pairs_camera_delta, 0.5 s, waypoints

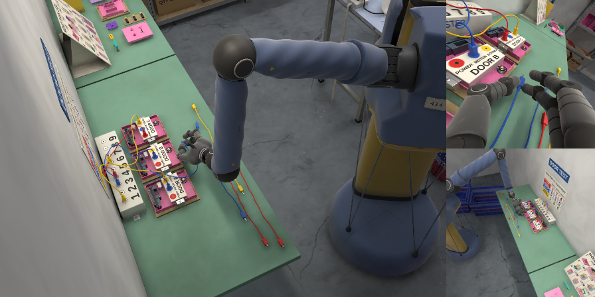R -155 -17 1716, -50 -23 84, 61 -78 15, 9, tips 0 -12 175, 15 26 178, -15 13 176. Base. Camera 1375, -8 -62 -78

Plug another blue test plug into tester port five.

position x=-53 y=-31 z=-56 rotation rx=-25.1 ry=+9.8 rz=+22.4 grip=-9 thumb thumb_x=+0 thumb_y=+13 thumb_z=-6 index index_x=+0 index_y=+1 index_z=+0 middle middle_x=+0 middle_y=-17 middle_z=-8 | base forward=+0 left=+0 turn_left=+0.0
